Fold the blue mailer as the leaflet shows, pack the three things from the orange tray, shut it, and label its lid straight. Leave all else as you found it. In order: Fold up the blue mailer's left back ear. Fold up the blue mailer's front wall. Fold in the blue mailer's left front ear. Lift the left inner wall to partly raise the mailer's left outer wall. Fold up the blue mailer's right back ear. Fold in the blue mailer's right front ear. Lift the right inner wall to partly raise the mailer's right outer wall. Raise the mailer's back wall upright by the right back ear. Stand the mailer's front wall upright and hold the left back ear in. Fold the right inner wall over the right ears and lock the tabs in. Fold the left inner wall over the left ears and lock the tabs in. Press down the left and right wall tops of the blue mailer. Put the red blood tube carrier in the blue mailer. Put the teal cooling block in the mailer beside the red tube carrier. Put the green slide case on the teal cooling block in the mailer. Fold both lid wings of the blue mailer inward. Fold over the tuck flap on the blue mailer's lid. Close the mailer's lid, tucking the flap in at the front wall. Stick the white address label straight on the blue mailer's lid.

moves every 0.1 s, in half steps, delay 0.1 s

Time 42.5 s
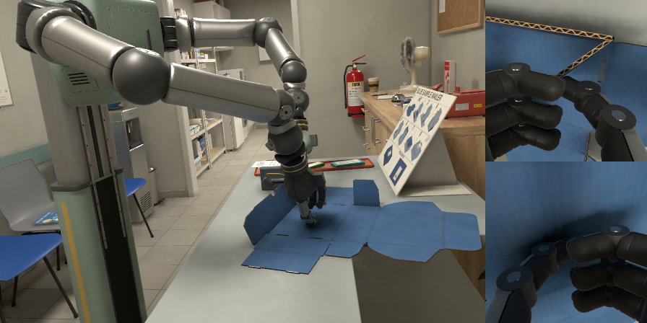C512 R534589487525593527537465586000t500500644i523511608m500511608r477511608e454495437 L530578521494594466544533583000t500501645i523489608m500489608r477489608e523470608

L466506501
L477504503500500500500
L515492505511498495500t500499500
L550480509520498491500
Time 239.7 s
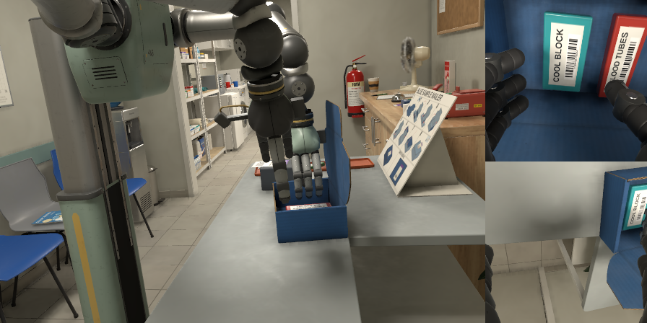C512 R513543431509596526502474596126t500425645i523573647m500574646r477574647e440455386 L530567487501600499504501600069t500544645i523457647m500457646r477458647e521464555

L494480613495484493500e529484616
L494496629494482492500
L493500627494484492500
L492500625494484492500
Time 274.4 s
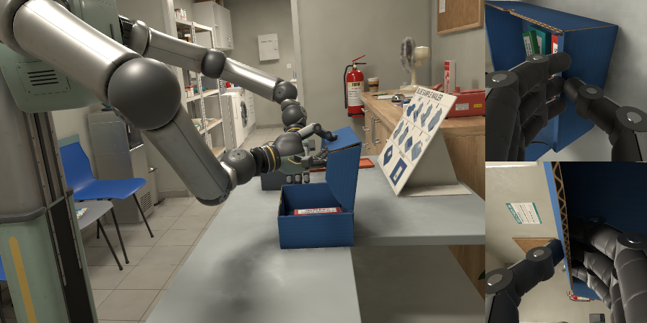C512 R546541480592491539510599499000t500491644i523504645m500505647r477508646e464503397 L530574518490563423509577563000t500507644i523494647m500492648r477495647e476491605

hold
Rt500526485i500491496r500483492
R494494496503500516500t500513494i500496498m500492497r500492497
R488474497506500541500t500499500i500500501m500500501r500500501
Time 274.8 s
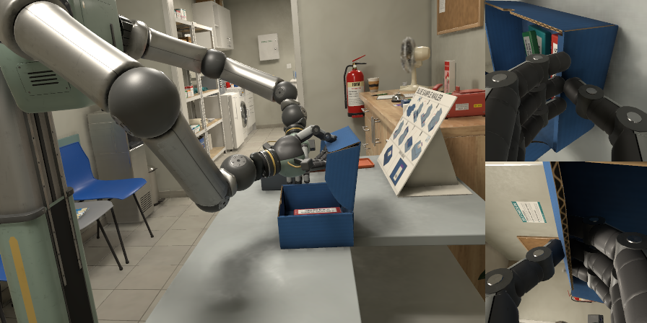C512 R546542480592489538513599498000t500491644i523504645m500505647r477508646e464505398 L530574518490563423509577563000t500507644i523494647m500492648r477494647e476491605

R485464495507500553500i500501500m500501500r500501500
R486464497507500553500e499402442
R488470498506500550500t500500499i500501499m500501499r500501499e501402456
R493472499507500547500t500500499i500501499m500502499r500502500e499410466
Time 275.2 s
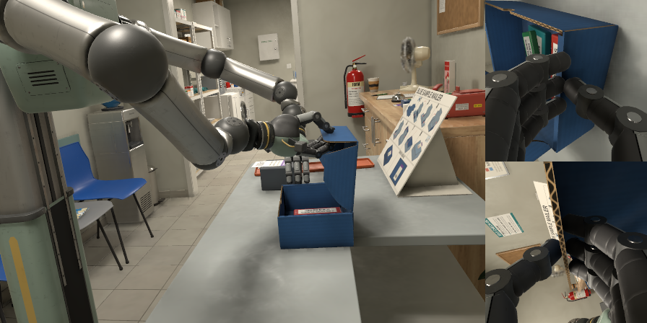C512 R544536480590518539479598503001t500488645i523506646m500507647r477509647e463489386 L530574518490563423509577563000t500507644i523494647m500492648r477495647e476491605

R497474499506500545500t500495499i500506499m500506499r500506500
R499476498504500542500t500490500i500513500m500511500r500509500
R500484496502500530500t500486501i500514501m500513500r500511500
R498492496t500486501i500514501m500513500r500512500
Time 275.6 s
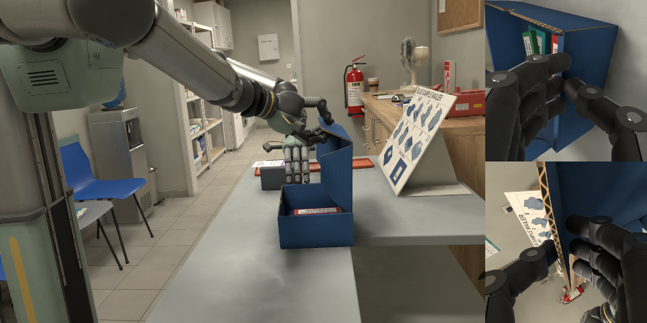C512 R543531480580544540449586507010t500485644i523511645m500512646r477513646e463472380 L530574518490563423509577563000t500507644i523494647m500492648r477495647e476491605

R489494494t500487501i500512501m500513500r500512500
R477486488t500490500i500510501m500510500r500510500
R463476479t500495500
R452470475
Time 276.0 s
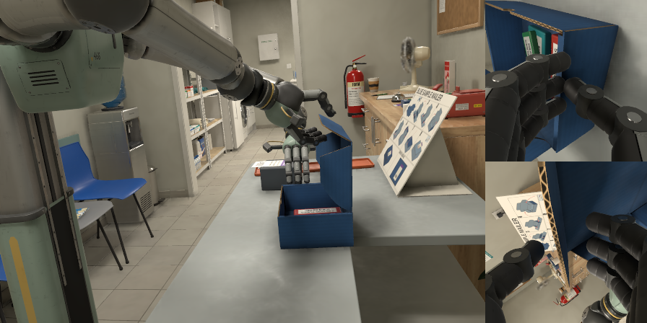C512 R540529479578549540444583507039t500470645i523527646m500527646r477527646e461469378 L530574518490563423509577563000t500507644i523494647m500492648r477495647e476491605

R466478482i500502500
Rm500501500
hold
hold
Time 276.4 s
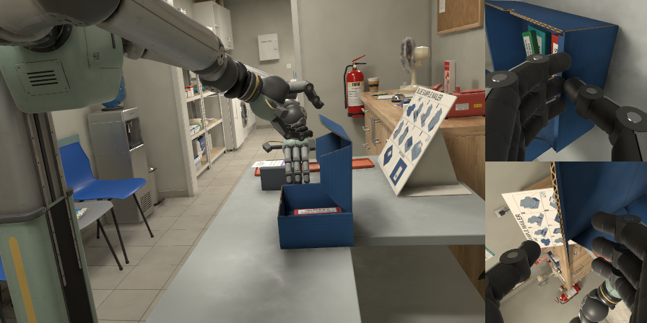C512 R533525475578549540444583507044t500468645i523530647m500530646r477530646e456467373 L530574518490564423509577563000t500507644i523495647m500492647r477495647e476491605

hold
hold
R504490516494508511500e547448539
R512478529486518523500e589402586 L496514500
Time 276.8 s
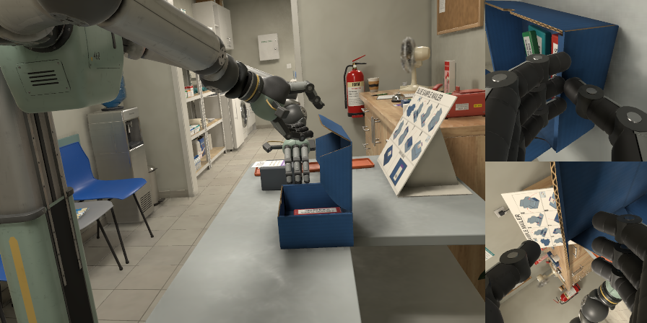C512 R534525475578549540444583507045t500468645i523531647m500530646r477530646e456467373 L530574518490563423509577563000t500507644i523494647m500492648r477495647e476491605

R521470535481522527500e595386618
R524466536476528532500e589394643 Li500504499
R526466535475530534500e573416652
R537466536477528538500e554440644
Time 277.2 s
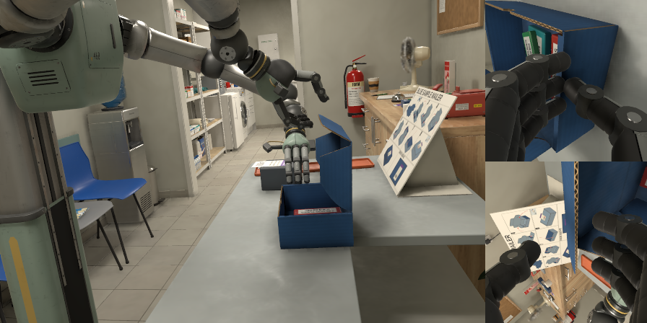C512 R537521481571567522430571507045t500468645i523531647m500530646r477530646e474446396 L530574518490563423509577563000t500507644i523494647m500492648r477494647e476491605

R550474537482524540500e538462632 Lt500496499i500506498m500505498r500506498
R555488538491514536500
R556504535499504533500 Lt500498499i500505498m500504498r500505498
R539520531502500525500
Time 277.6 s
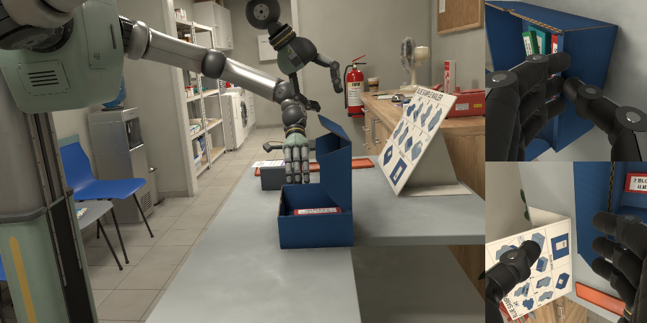C512 R547516489551586502415551512045t500468645i523531647m500530646r477530646e483437422 L530574519490563423509578562000t500506644i523494647m500492648r477494647e476491605

R520526533503500518500
R502526525502500510500 Lt500499500
R490520513
R473522507501500502500
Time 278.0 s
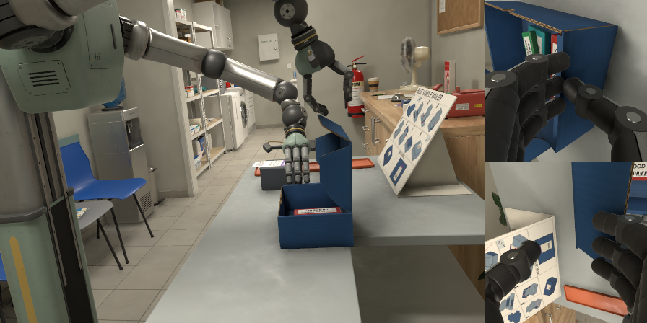C512 R552521497538593504408537512045t500468645i523531647m500530646r477530646e486441434 L530574519490563423509578563000t500506644i523494647m500492648r477494647e476491605

R456526503
R439538504501500502500
R429548506
R431554507
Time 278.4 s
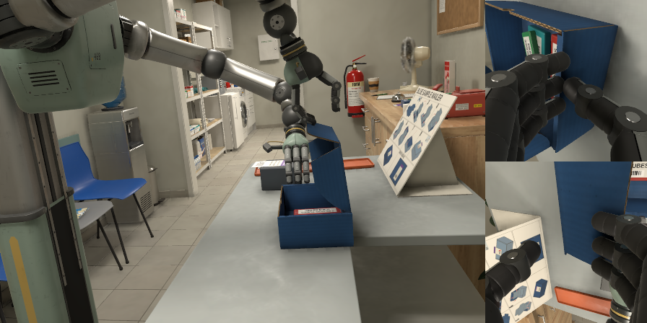C512 R543527498537593504408536512045t500468645i523530646m500530646r477530646e487444432 L530574519490563423509577563000t500506644i523494647m500492648r477494647e476491605

R438560507501500497500
R452564505500500494500i500503501e505532502
R460568504499500492500i500504501e505530513
R468566502499500492500i500501500
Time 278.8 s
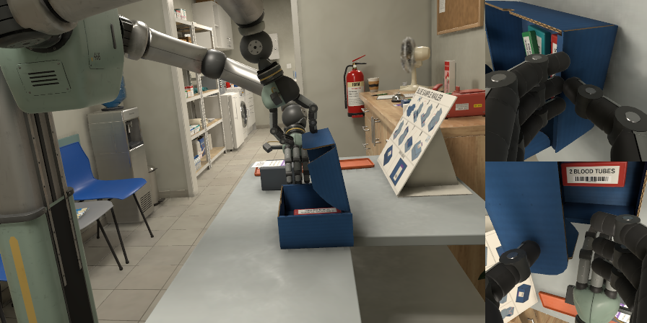C512 R531540500539592504409538512045t500467645i523530646m500530646r477530646e488450430 L530574519490563423509577563000t500506644i523494647m500492648r477494647e476491605

R478562500499500492500
R488550498500500494500
R495538498500500496500
R497520497
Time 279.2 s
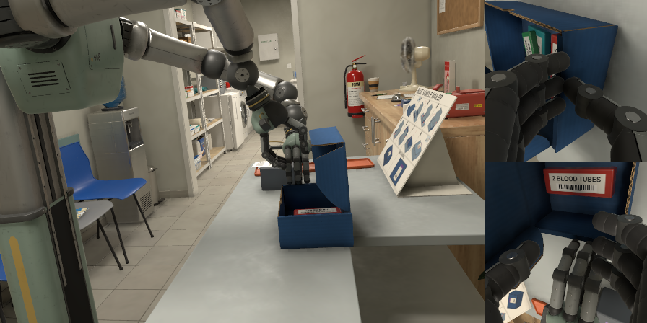C512 R526553501545589503411544512045t500468645i523531646m500531646r477530646e488457433 L530574519490563423509578563000t500506644i523494647m500492647r477494647e476491605

hold
hold
hold
R489462500
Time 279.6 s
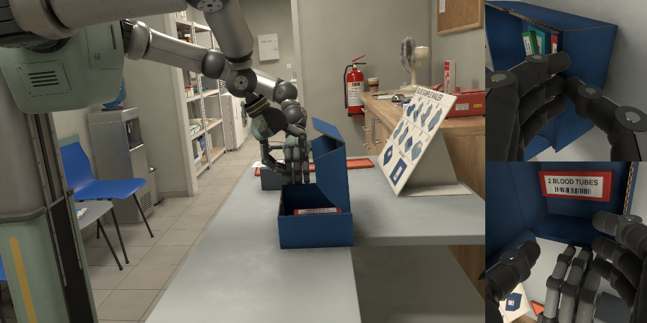C512 R525555501546589503411545512045t500468645i523531646m500530646r477530646e489459433 L530574519490563423509577563000t500506644i523494647m500492647r477494647e476491605

R478424500e496448495
R478406500e491416504
R487406499500500504500e486414504
R503404497501500508500e479412496
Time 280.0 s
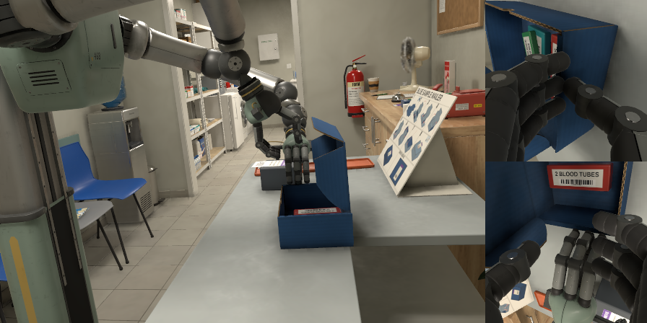C512 R522542501546589503412545512045t500468645i523531646m500531646r477530646e487448433 L530574519490563423509577563000t500506644i523494647m500492647r477494647e476491605

R521408493503502512500e477424488
R545426489501502513500
R567452485501500513500
R581476485502500510500
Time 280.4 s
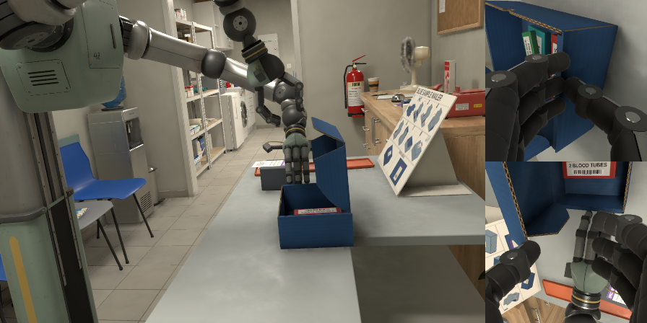C512 R526523500539592503409538513045t500468645i523531646m500531646r477530646e483433431 L530574519490563423509577563000t500506644i523494647m500492647r477494647e476491605

R585496486501500508500
R583504487501500508500 Li500505499
R577508487500500506500
R554520490500500506500
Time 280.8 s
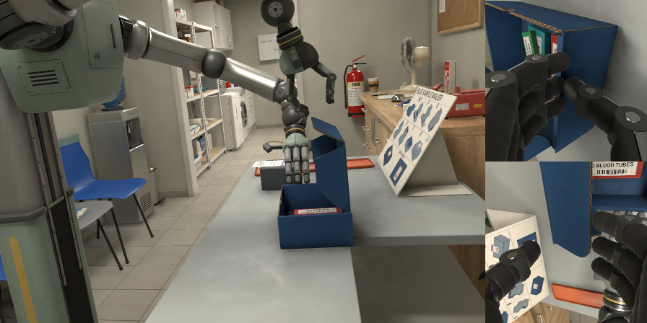C512 R544521498532595504406531513045t500468645i523531646m500530646r477530646e484435434 L530574519490563423509577563000t500506644i523494647m500492647r477494647e476491605

R531528496502500504500
R510520498501500502500
R501506497
hold
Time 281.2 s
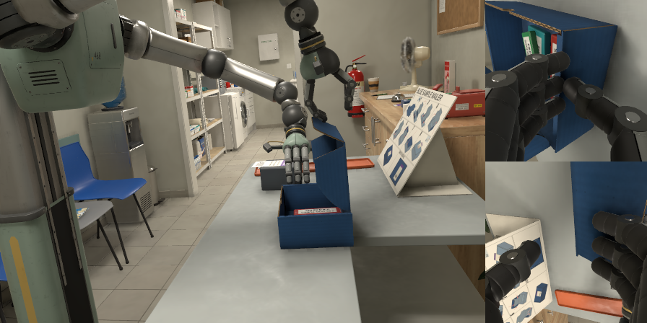C512 R553525497528596505405527513045t500468645i523531646m500531646r477530646e486439439 L530574519489563423509578563000t500506644i523493648m500491647r477494647e476491605

hold
R490508498
R480518500501498497500
R474520500
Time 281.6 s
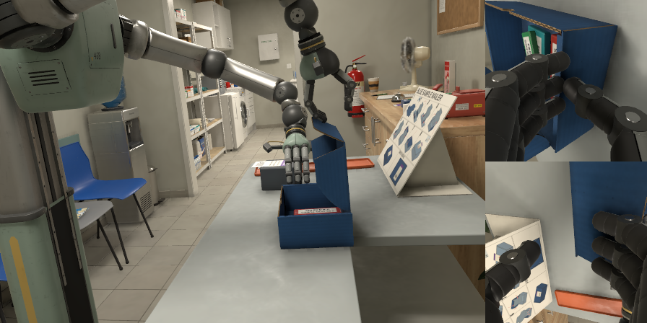C512 R552526497528596505405527513045t500468645i523531646m500531646r477530646e486440438 L530574519489563423509577563000t500506644i523494648m500491647r477494647e476491605

R470520500500500496500
R462526503e500504489
R456532503500500496500
R451536503500500494500
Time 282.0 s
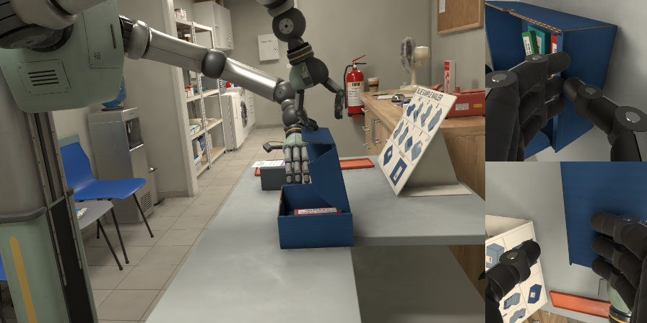C512 R545531498531595505405530513045t500468645i523529646m500531646r477530646e486441435 L530574519490563423509577563000t500506644i523494648m500492647r477494647e476491605

R451538503499500492500i500504501
R470526502i500505502
R488512498
Ri500505502
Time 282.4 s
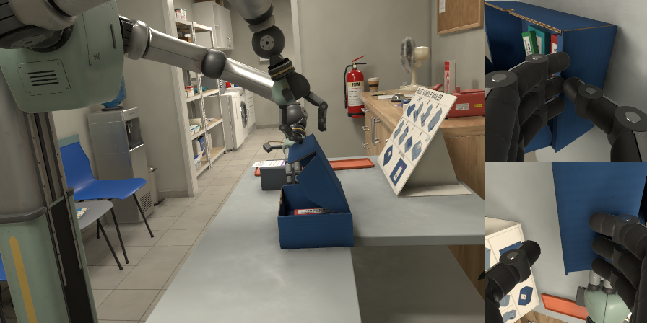C512 R537537499535594504407534512045t500468645i523528646m500531646r477530646e486443433 L530574519490563423509577563000t500506644i523494648m500492647r477494647e476491605

Ri500505501
R501502497
R497506499i500504501
R482524499500500496500
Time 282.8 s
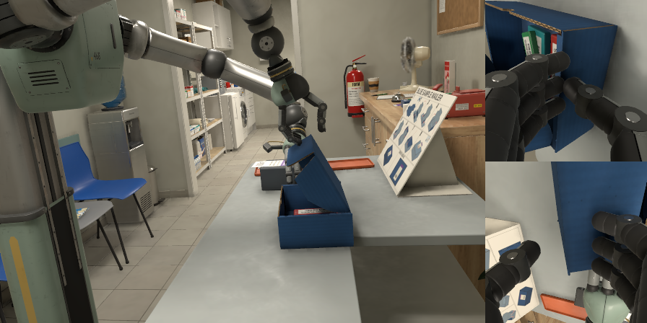C512 R536538499535594504407534512045t500468645i523531647m500531646r477530646e486443433 L530574519489563423509577563000t500506644i523494648m500492647r477494647e476491605

R468546501501500491500
R461556501499500487500
R466556501499500487500
R472556501499500487500
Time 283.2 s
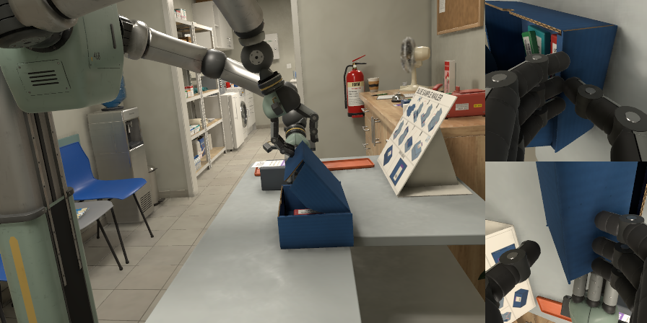C512 R531545500540592504409539512045t500468645i523533647m500530646r477530646e487447433 L530574519490563423509577563000t500506644i523494648m500492647r477494647e476491605

R478550500500500489500i500499500
R487530501
Ri500498500
Ri500497499
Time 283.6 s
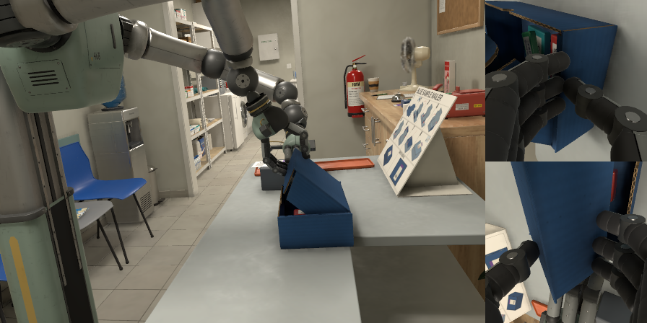C512 R526555500546589503412545512046t500468645i523534647m500531646r477530646e488453435 L530574519490563423509577563000t500506644i523494648m500492647r477494647e476491605

hold
R501502497i500496499
R501514497500500504500m500499500
R501524497502498510500i500495499
R501528497502498510500e502516499
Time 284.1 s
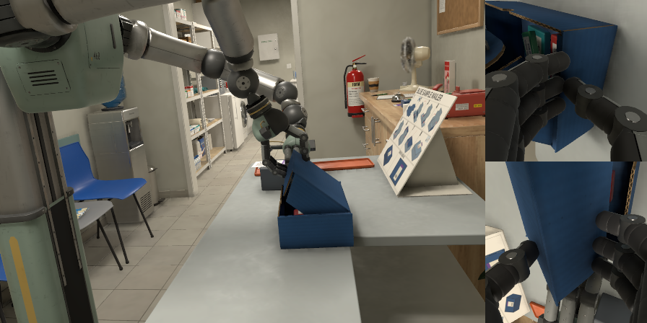C512 R526557500544590503411543512046t500467645i523533647m500531646r477530646e488454435 L530574519490563423509577563000t500506644i523494648m500492647r477494647e476491605

R498530496500500506500t500503500i500498500r500499500e500512506
R497528497t500506499i500497500m500497500r500497500e501516508
R495526498499500498500
R493524499500500496500m500496499
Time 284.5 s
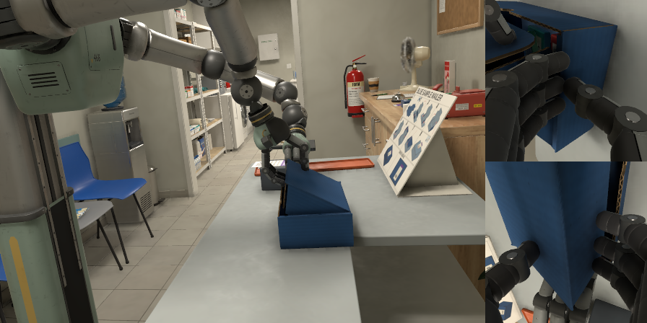C512 R525563500541591504409540512046t500468644i523533647m500532647r477531647e489457436 L530574519490563423509577563000t500506644i523493648m500492647r477494648e476491605

R493522499500500496500i500496499m500495499r500496499
R495514498
hold
Ri500498500
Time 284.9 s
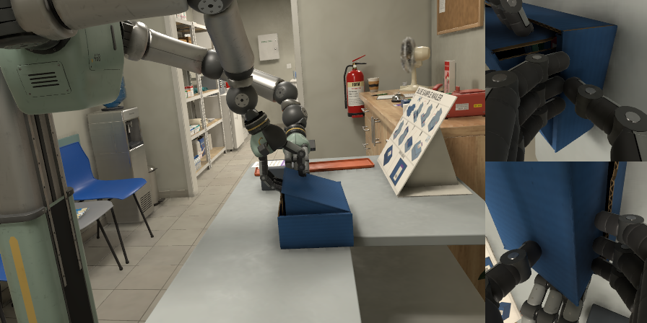C512 R523566501543590504410543512044t500469644i523532646m500531647r477530646e489460437 L530574519490563423509577563000t500506644i523493648m500492647r477494648e476491605

Rt500502500i500499500m500497500r500498500
Rm500498500
R498502494509496501500t500501500i500499500m500499500r500499500
R492502492517492504500t500499500i500500499m500500499r500500499
R492500491513494516500i500501500m500501500r500501500 Lr500506498
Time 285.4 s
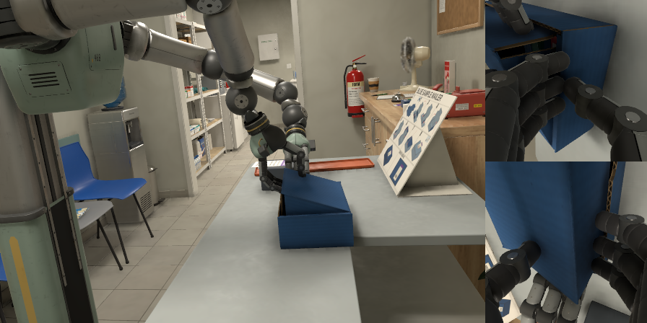C512 R523566501543590508410542512046t500468644i523533647m500531647r477530647e489460434 L530574519489563423509578563000t500506644i523493648m500492647r477493648e476491605

R492496491507498527500m500501500r500502500
R491498493506500534500t500500499i500502500m500502500r500502500
R491500495505500537500t500499500i500503500m500504500r500504500
R489502494504500535500t500495500i500507500m500507500r500508500
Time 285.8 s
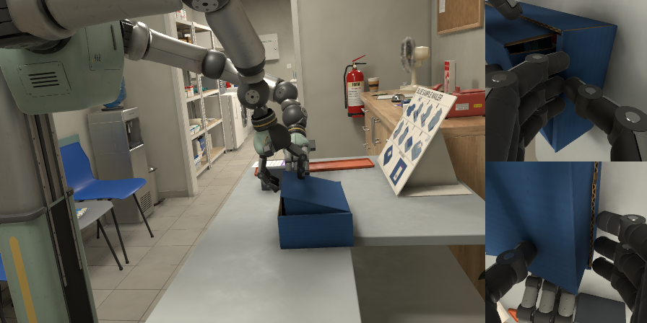C512 R521566500524596515403522512050t500465644i523534646m500532647r477531646e488460427 L530574519490563423509577563000t500506644i523493648m500492647r477494648e476491605

R489506494505500533500t500492500i500508500m500508500r500509500
R492508492505500526500t500492500i500505500
R495510493502500521500t500493500
R496512495
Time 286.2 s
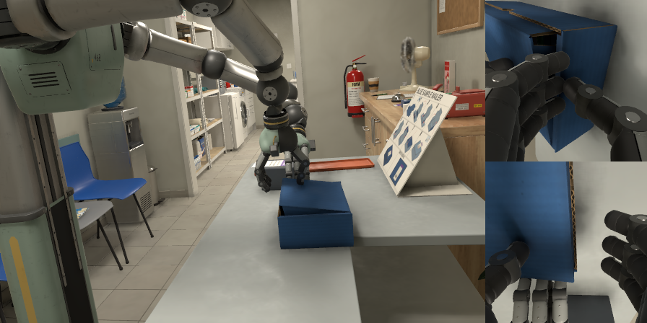C512 R518567499501598518401499512066t500456644i523541646m500540647r477540646e488463427 L530574519490563423509577563000t500506644i523493648m500492647r477494648e476491605

R497516497502500504500e501504508
R497514497e502506506
R499510498t500499501
R499510498t500501501
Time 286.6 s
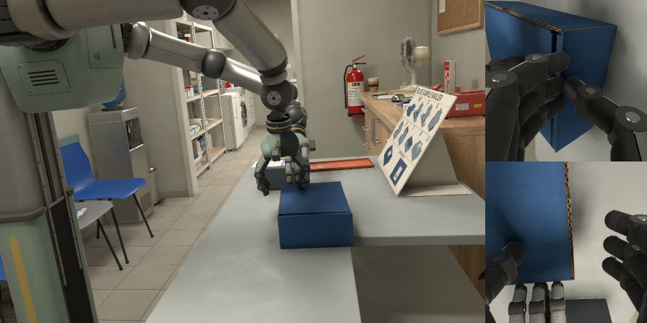C512 R518570499499598518401497512069t500454644i523541646m500541647r477540646e488463428 L530574519490563423509577563000t500506644i523493648m500492647r477494648e476491605

R500510500
R500508500t500502500
hold
R497506499t500502500
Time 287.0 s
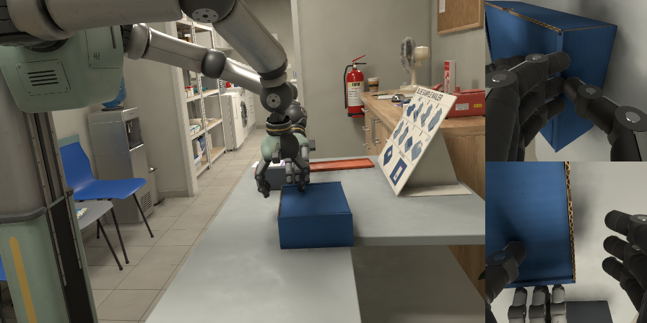C512 R518571499500598518401498513068t500455645i523541646m500541647r477540646e488464428 L530574519490563423509577563000t500506644i523494648m500492647r477494648e476491605

Rt500502501
R497502499i500498500m500498500r500498500 L495508498r500505498
R497480499t500506500i500495500m500495500r500495500 L494490502t500503500i500500499m500499499r500500499
R501458493502504504500t500505500 L495466513504502498500t500512500i500491499m500491499r500491499
R516448471507522510500t500505499i500495500m500495500r500495500 L487448531511514485500t500517500i500484499m500489499r500483499
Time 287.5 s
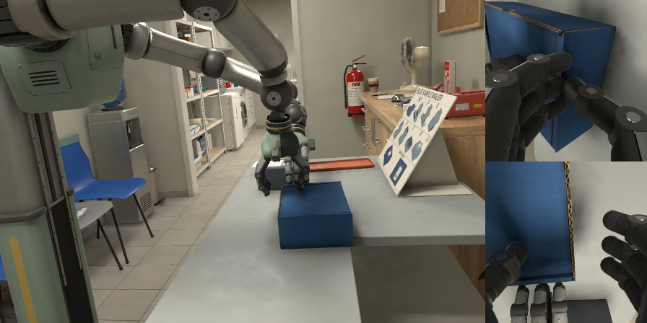C512 R518568498500598518401497513062t500458645i523538646m500538647r477538646e488463428 L529573519489564424508577564000t500508644i523495647m500491647r477495647e476490606

R527458445511542517500t500505500i500495500m500495500r500495500 L474448552519526473500t500515500i500484500m500487500r500484500
R539472427516558522500t500505500i500495500m500495500r500495500 L463462566526538463500
R544488419519564525500t500505500i500495500m500495500r500495500 L458478570530544457500e484436539
R547496417519566525500t500505500i500495500m500495500r500495500e475526437 L457486573533546454500
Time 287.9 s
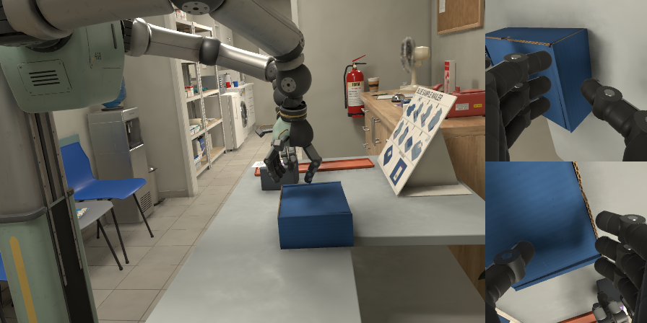C512 R525560487495596528412482544052t500463645i523532647m500532647r477532646e485462416 L524564532490577437539561569027t500523645i523478647m500478647r477478647e472479615

R547496417519566525500t500505500i500495500m500495500r500495500 L458486574533546456500
R546494418519566525500t500505500i500495500m500495500r500495500 L456486575533546456500
R544494419517566525500t500505500i500495500m500495500r500496500 L454490576533546456500
R545492420516566523500t500505500i500495500m500495500r500496500 L455490573531546454500
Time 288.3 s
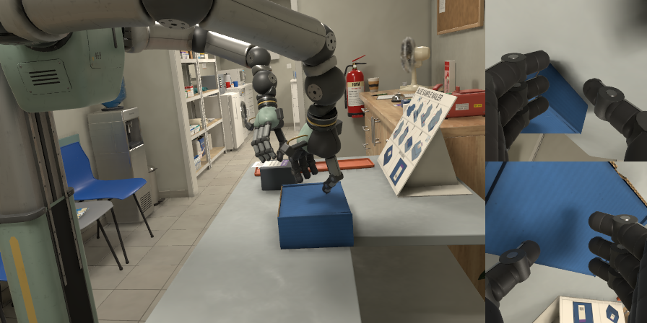C512 R536559469495589545449459576041t500468645i523527647m500527647r477527646e479468401 L515562549502591459577524559029t500524644i523477647m500477647r477477647e464468625

R546494418518566523500t500505500i500495500m500495500r500496500 L454494576531546454500
R543496421518564523500t500505500i500495500m500495500r500496500 L455496573531544456500
R540496425516562523500t500505500i500495500m500495500r500496500 L453498574533544456500
R524496453511538515500t500505500i500495500m500495500r500496500 L453500574533546456500
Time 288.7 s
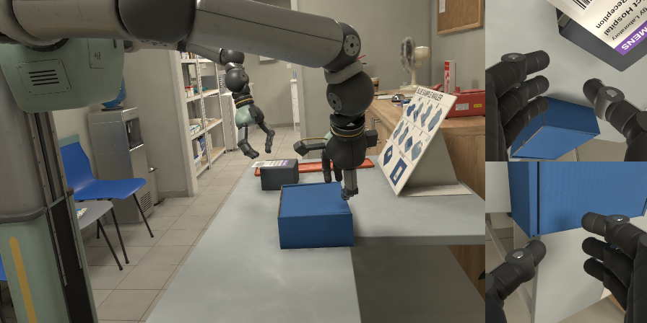C512 R547558452505582557499443582030t500474645i523521647m500521647r477522646e473474393 L506560566525594477594483529029t500524644i523477647m500477647r477477647e448465636

R506498484t500505500i500495500m500495500r500496500 L453500574531546454500
R498498501499502498500t500505500i500495500m500495500r500496500 L455502573528542458500
Rt500505500i500495500m500495500r500496500 L459502567527538460500
Rt500505500i500495500m500495500r500496500 L468502548521528472500
